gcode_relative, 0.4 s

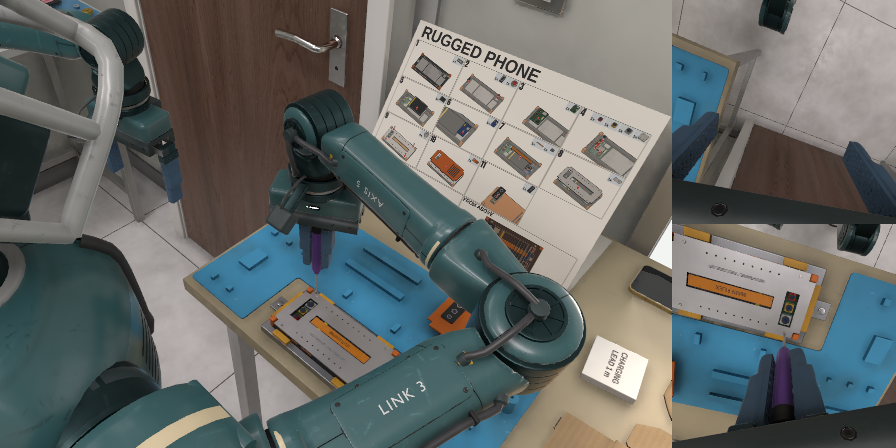R 392 -36 951, 0 0 -100, -49 87 0, 14. L 305 231 982, 0 1 -100, -18 98 1, 110. Base. Camera 15 -400 1495, 55 49 -68, 68 -73 3

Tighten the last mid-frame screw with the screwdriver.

T1 G91 G1 X0.7 Y0.1 Z-8.1 A0.0 B0.0 C-7.0 S0.0
